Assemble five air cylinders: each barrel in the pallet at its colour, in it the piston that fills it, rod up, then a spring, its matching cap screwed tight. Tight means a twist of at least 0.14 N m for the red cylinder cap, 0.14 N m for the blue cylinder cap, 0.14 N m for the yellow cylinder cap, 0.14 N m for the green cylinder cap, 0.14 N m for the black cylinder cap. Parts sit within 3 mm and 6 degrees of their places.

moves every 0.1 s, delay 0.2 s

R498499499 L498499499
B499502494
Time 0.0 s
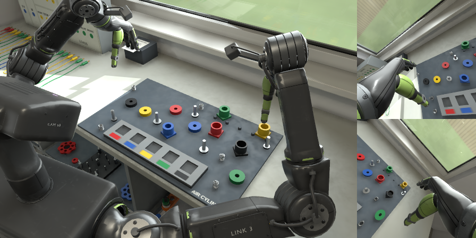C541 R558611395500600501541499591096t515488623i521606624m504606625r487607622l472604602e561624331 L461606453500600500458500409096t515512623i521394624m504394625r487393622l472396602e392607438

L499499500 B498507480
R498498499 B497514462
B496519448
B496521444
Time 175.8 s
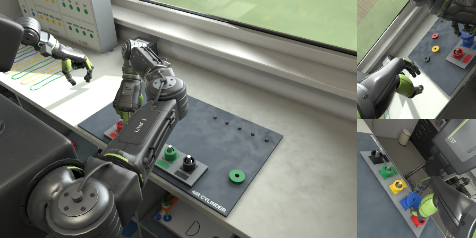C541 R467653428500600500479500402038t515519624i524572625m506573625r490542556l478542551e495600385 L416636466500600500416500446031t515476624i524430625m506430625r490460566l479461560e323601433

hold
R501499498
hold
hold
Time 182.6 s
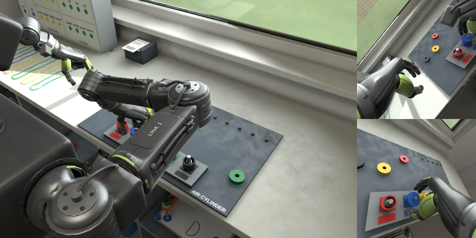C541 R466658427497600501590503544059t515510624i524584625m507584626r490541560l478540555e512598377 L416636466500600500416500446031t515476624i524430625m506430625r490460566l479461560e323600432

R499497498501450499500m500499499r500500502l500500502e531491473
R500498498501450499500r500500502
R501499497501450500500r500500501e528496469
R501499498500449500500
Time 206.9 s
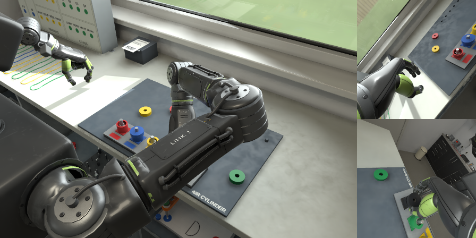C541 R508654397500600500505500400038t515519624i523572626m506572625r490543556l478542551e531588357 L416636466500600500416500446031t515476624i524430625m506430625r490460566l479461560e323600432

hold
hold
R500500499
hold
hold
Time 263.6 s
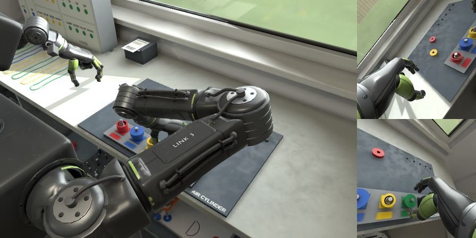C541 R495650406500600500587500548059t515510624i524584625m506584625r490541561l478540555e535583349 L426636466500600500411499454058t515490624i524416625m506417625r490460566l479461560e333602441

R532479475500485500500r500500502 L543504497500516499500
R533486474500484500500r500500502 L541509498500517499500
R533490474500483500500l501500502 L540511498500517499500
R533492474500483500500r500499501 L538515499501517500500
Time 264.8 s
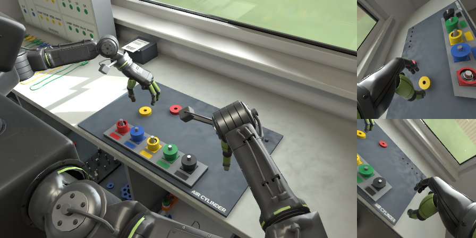C541 R538636374499600500536500593059t515510624i524583625m506583625r490540566l479540559e537596274 L469660465500600499402500519058t515490624i524416625m506417625r490460566l479461560e373618454

R506499495500498499500
R501499498 L498500500
hold
hold
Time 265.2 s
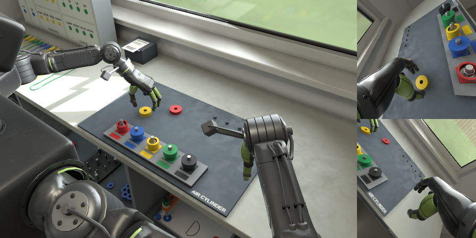C541 R544636369500600501530499595059t515510624i524583625m506583625r490540566l479540559e536598270 L469664465500600500402500521058t515490624i524416625m506417625r490460566l479461560e373619454

hold
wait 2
R497498501 L498499500
hold
hold
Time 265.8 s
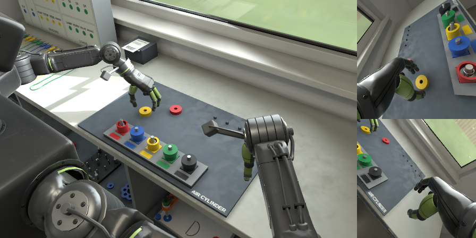C541 R544636369500600500530500595059t515510624i524583625m506583625r490540566l479540559e536598270 L469664465500600500402500521058t515490624i524416625m506417625r490460566l479461560e373619454

hold
L499503500
L499507501
L499510500e500500500
L499511500e501501500
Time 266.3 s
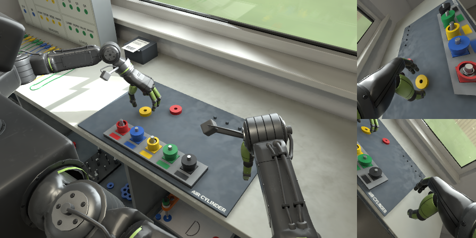C541 R544636369500600500530500595059t515510624i524583625m506583625r490540566l479540559e536598271 L469665465500600500402500521058t515490624i524416625m506417625r490460566l479461560e373619454

L499507500
L499503499
hold
hold
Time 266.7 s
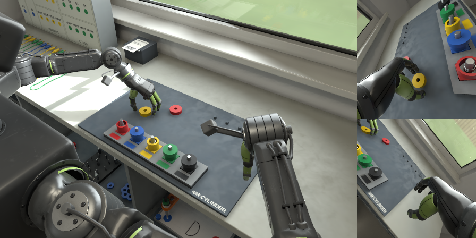C541 R544636369500600500530500595059t515510624i524583625m506583625r490540566l479540559e536598271 L469669465500600500402499521058t515490624i524416625m506417625r490460566l479461560e373620454

Lt500494500i500505500m500505500
hold
Li500505500m500505500
Lt500496500i500505500m500505500
Lt500496500i500505500m500505500
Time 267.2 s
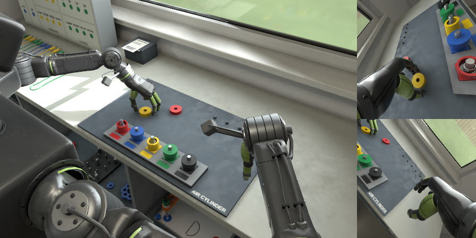C541 R544636369500600500530500595059t515510624i524583625m506583625r490540566l479540559e536598271 L469669465500600500402500521049t515485624i524421625m506421625r490460566l479461560e373620454

Li500505500m500505500
Lt500496500i500506500m500505500
Lt500501500i500503500m500499500
Lt501494499i499503499m500502499l500499499
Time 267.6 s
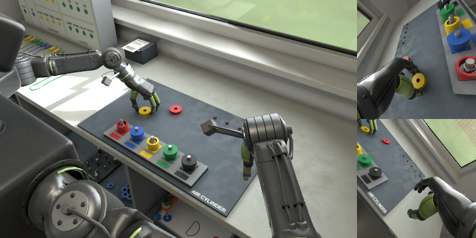C541 R544636369500600500530500595059t515510624i524583625m506583625r490540566l479540559e536598271 L469669465500600500402500521041t515482625i524426626m506426625r490460566l479461560e373620454

Lt501486498i499505499m500505499r500500497l501500498
Lt502481496i499507498m500508498l501500497
Li499508498r500500497l501500497
Lt501482496i499510498m500509497r500500497
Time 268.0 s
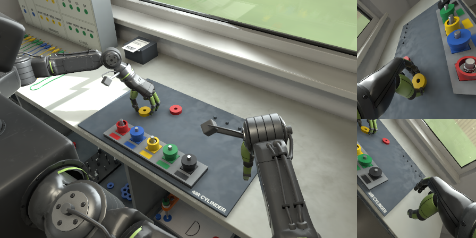C541 R544636369500600500530500595059t515510624i524583625m506583625r490540566l479540559e536598271 L469669465500600500402500521039t515481624i524427625m506427625r490460564l479461558e373620454

Lr500500497l500500497
Lr500500497
Lm499508498r500500497l500499498
L499495500500499500500r500499497l500499498
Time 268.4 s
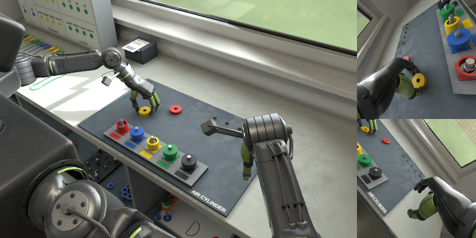C541 R544636369500600500530500595059t515510624i524583625m506583625r490540566l479540559e536598271 L469669465500600500402500521038t515480624i524427625m507428625r491460561l479461555e373620454

L499488499500497500500
L500478496500490499500
L501472491500483500500r499499499l500499499
L503470482500476500500
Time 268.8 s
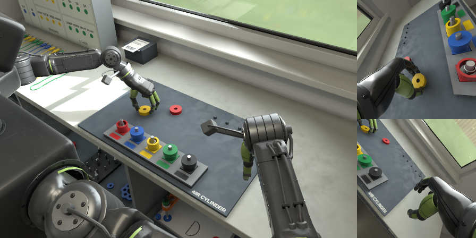C541 R544636369500600500530500595059t515510624i524583625m506583625r490540566l479540559e536598271 L469666465500600500401500517038t515480624i524427625m506428625r491459558l479460553e372618454

L505472475500470500500e501491502
L507477469500467500500r500499499l500499499e510495502
L508482465500465501500e524498502
L509486462500462501500e537498502
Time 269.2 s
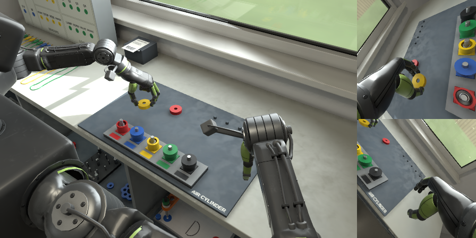C541 R544636369500600500530500595059t515510624i524583625m506583625r490540566l479540559e536598271 L471654456500600500402500478038t515480624i524427625m506428625r490458557l478459552e372614455

L510490459500459500500e550499500
L510493457501458500500
L510495454501458500500e572493488
L510499454500462501500e571480483
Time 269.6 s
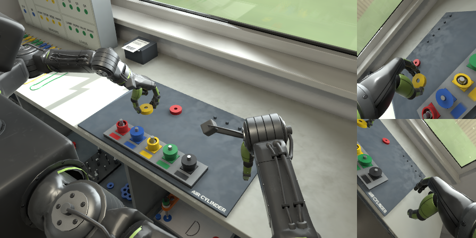C541 R544636369500600500530500595059t515510624i524583625m506583625r490540566l479540559e536598271 L475649439500600500431500428038t515480624i524427625m506428625r490458556l478458551e392613454

L509503457500467501500e565473478
L506508466500474501500e549480479
L503511481500484501500e529488485
L500511492500493501500e513491493
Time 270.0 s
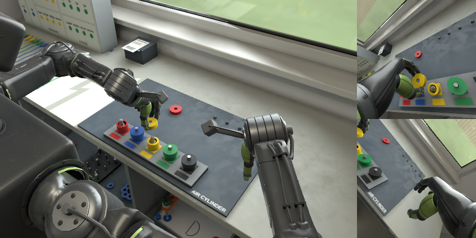C541 R544636369500600500530500595059t515510624i524583625m506583625r490540566l479540559e536598271 L480649420501600500477500403038t515480624i524427625m506428625r490458556l478458551e419605446

L498508498e506491497
Re499502500 L499504500e502492499
L499500499499500500500e501493500
R499498500500499500500 L499499499e501491499
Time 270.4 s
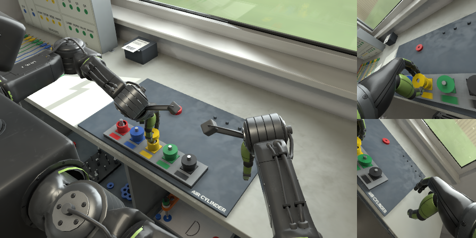C541 R544636369500600500530500595059t515510624i524583625m506583625r490540566l479540559e536598271 L480654417500600500487500401038t515480624i524427625m506428625r490458556l478458551e422601444

Le501491499
hold
hold
hold
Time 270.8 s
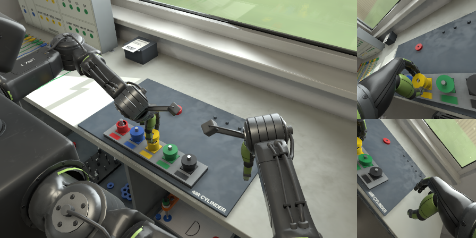C541 R544636369500600500529500596059t515510624i524583625m506583625r490540566l479540559e536598271 L480654417500600500487500401038t515480624i524427625m506428625r490458556l478458551e422598444

hold
L499501500499500499500e501497499
L499502500e500495500
L498502500499500499500e499492500
